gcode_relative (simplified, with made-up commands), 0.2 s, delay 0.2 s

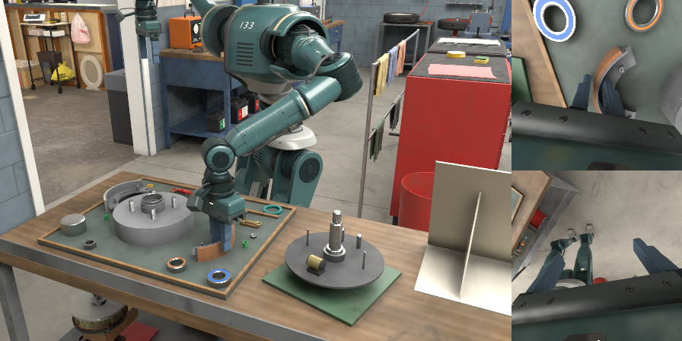R 302 -286 1188, 0 0 -100, 0 -100 0, 110. L 426 472 901, 0 1 -100, 27 -96 -1, 20. Base. Camera 810 1270 1444, -47 -79 -39, -86 51 0

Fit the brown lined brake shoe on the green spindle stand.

T2 G91 G1 X0.0 Y0.0 Z0.0 A0.0 B0.0 C0.0 S0.2
